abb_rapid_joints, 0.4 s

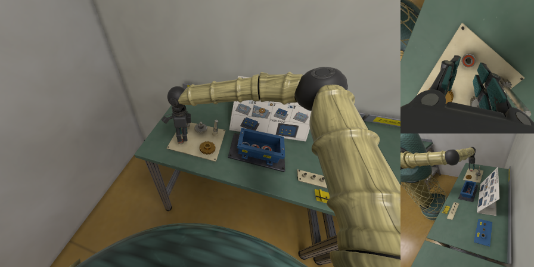R joints 99 2 71 88 100 72 -23, 675 247 55, 0 0 -100, 96 28 0, 40. Torso joints 674. Base. Camera 129 19 666, 68 16 -72, 24 -97 0
MoveAbsJ [99.0,1.7,70.6,88.4,99.8,71.5,-22.7], vmax, fine, tool0;
g_MoveTo 40.3;
Set_torso [674.3];
Set_base [0.0,0.0,0.0];

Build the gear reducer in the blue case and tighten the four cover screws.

MoveAbsJ [97.2,1.5,70.0,88.0,98.2,70.7,-22.5], vmax, fine, tool0;
g_MoveTo 51.0;
